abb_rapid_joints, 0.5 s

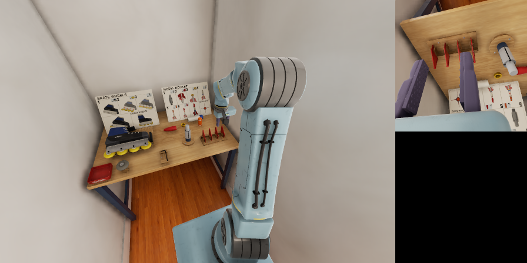R joints 20 18 6 104 -21 69 -33, 499 -124 303, -1 0 -100, 0 100 0, 40. Torso joints 509. Camera 19 158 743, 70 -24 -67, -32 -95 0
MoveAbsJ [20.2,18.2,5.5,103.9,-20.8,68.6,-32.8], vmax, fine, tool0;
g_MoveTo 40.1;
Set_torso [508.7];

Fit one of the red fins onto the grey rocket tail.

MoveAbsJ [21.8,37.0,4.0,86.5,-21.5,66.6,-35.1], vmax, fine, tool0;
g_MoveTo 20.3;
